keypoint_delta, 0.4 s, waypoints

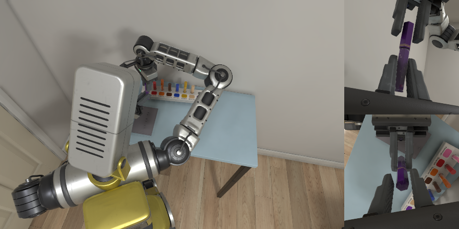R -88 714 617, -1 100 0, -55 -1 84, 26. L -90 772 616, 71 -66 26, 33 -2 -94, 15. Base. Camera 999, 3 84 55, 100 -3 0

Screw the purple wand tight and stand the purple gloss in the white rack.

R500500501503500524497500472 L500500500496500514506500486 B500500500
